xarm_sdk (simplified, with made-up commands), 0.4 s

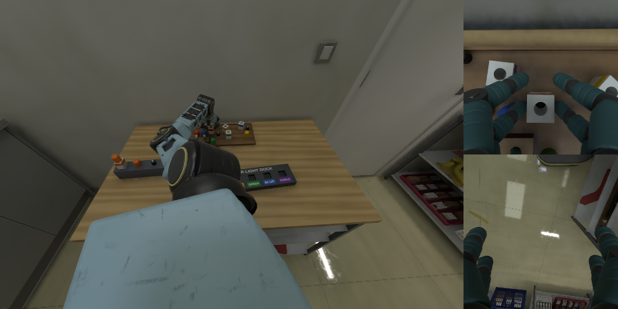R 411 -180 273, 0 0 -100, 0 100 0, 112, tips 19 -66 131, 19 66 131, -19 66 131, -19 -66 131. L 158 832 64, 11 46 -88, 97 -23 0, 24, tips 19 20 131, 19 -20 131, -19 -22 132, -19 22 132. Base. Head 74 47. Camera 74 79 617, 18 65 -74, 96 -27 0
right.set_servo_cartesian([411.5, -180.4, 273.5, -179.9, -0.1, 180.0])
right.set_gripper_position(850)
right.move_thumb(18.6, -65.8, 131.2)
right.move_index(18.6, 65.7, 131.2)
right.move_middle(-18.6, 65.7, 131.2)
right.move_ring(-18.6, -65.7, 131.2)
left.set_servo_cartesian([158.1, 831.8, 63.7, -179.8, -27.8, 76.5])
left.set_gripper_position(186)
left.move_thumb(18.6, 20.5, 130.6)
left.move_index(18.6, -20.2, 130.9)
left.move_middle(-18.6, -22.2, 131.7)
left.move_ring(-18.6, 22.2, 131.6)
base.move(0.0, 0.0, 0.0)
head.move(74.2, 47.2)

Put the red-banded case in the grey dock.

right.set_servo_cartesian([411.2, -181.0, 273.5, -180.0, -0.1, 180.0])
left.set_servo_cartesian([157.2, 777.8, 108.4, -179.8, -27.8, 63.5])
left.set_gripper_position(190)
left.move_thumb(18.6, 20.7, 130.7)
left.move_index(18.6, -20.6, 131.0)
left.move_middle(-18.6, -18.2, 130.5)
left.move_ring(-18.6, 18.2, 130.5)
head.move(74.0, 47.2)
